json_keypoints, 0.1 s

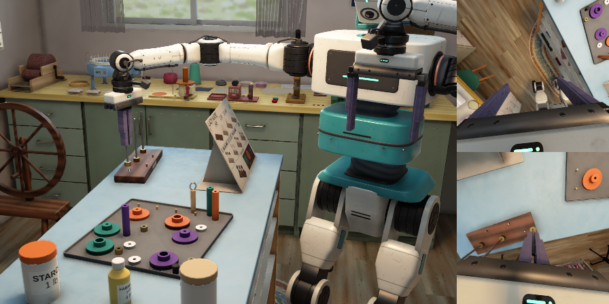R 350 -692 897, 0 1 -100, 100 7 0, 6. L 410 161 1101, 0 0 -100, 0 -100 0, 128. Base. Camera 1489 536 1419, -77 -55 -32, -59 81 1
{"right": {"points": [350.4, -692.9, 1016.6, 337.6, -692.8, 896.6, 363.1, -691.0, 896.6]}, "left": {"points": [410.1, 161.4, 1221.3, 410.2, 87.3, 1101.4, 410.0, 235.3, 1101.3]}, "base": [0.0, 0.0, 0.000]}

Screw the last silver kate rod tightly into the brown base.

{"right": {"points": [343.3, -701.0, 1016.6, 333.4, -703.8, 896.6, 353.3, -699.2, 896.6]}, "left": {"points": [410.2, 161.4, 1221.3, 410.2, 87.4, 1101.4, 410.0, 235.4, 1101.3]}}
